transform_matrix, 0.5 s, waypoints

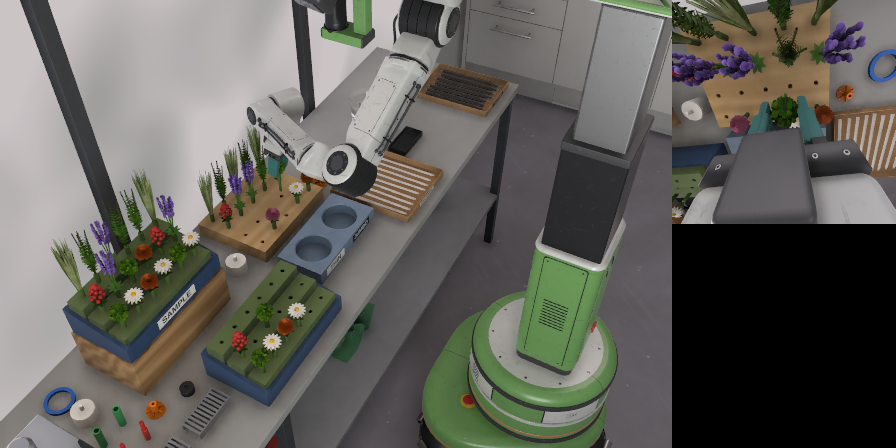R 701 123 913, 23 1 -97, 5 -100 0, 38. Base. Camera -285 1319 2192, 40 -59 -70, -85 -52 -5
matrix: 0.972 0.054 0.227 0.701 0.052 -0.999 0.014 0.123 0.227 -0.002 -0.974 0.913; gripper: 0.038
base: 0.000 0.000 0.000

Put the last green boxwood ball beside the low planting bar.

matrix: 0.794 0.580 0.183 0.605 0.566 -0.815 0.126 0.227 0.222 0.003 -0.975 0.970; gripper: 0.036
